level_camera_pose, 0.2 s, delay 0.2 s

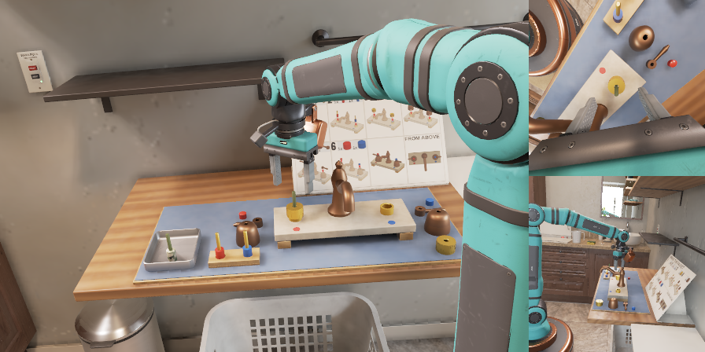R 24 461 901, 0 100 0, -80 0 60, 73. Camera 1364, -4 44 90, 100 9 0
R506615475500600500420500560073

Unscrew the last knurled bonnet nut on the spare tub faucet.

R506627475500600500420500560050
